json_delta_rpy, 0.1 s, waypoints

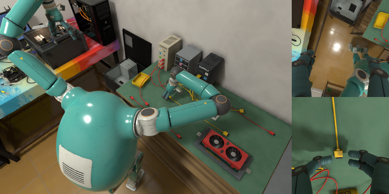R 442 -224 828, 4 12 -99, -94 34 0, 34, tips 0 -26 129, 12 25 130, -12 25 130. L 329 389 1221, 0 0 -100, 0 -100 0, 126, tips 0 75 145, 12 -74 147, -12 -74 147. Base. Camera -250 -402 1722, 55 28 -79, 41 -91 -4

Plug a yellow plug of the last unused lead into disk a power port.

{"right": {"position": {"x": 5.6, "y": -2.7, "z": -19.4}, "rotation": {"roll": -0.3, "pitch": -0.4, "yaw": 2.0}, "thumb": {"thumb_x": 0.0, "thumb_y": 0.1, "thumb_z": 0.0}, "index": {"index_x": 0.0, "index_y": -0.1, "index_z": 0.1}, "middle": {"middle_x": 0.0, "middle_y": -0.1, "middle_z": 0.0}}, "left": {"position": {"x": 0.0, "y": 0.6, "z": -0.2}}, "base": {"forward": -0.3, "left": 0.1, "turn_left": 0.0}}
